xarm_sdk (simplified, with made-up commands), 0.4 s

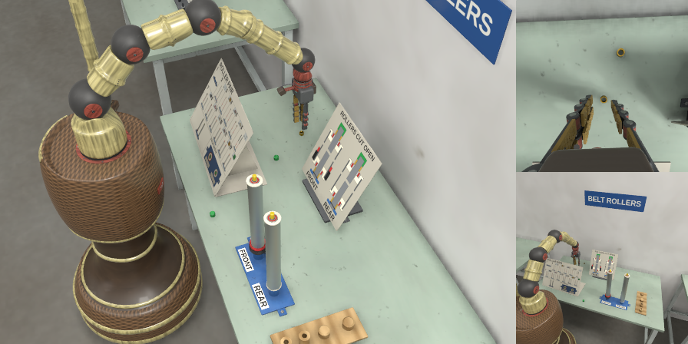R 661 355 65, 1 0 -100, 48 -88 0, 38. Base. Camera 805 -1279 1539, -13 67 -73, 99 16 -3
arm.set_servo_cartesian([660.9, 354.6, 64.9, 179.7, -0.5, 28.5])
arm.set_gripper_position(242)
base.move(0.0, 0.0, 0.0)

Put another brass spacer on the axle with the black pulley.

arm.set_servo_cartesian([661.4, 352.0, 64.8, 179.8, -0.5, 28.4])
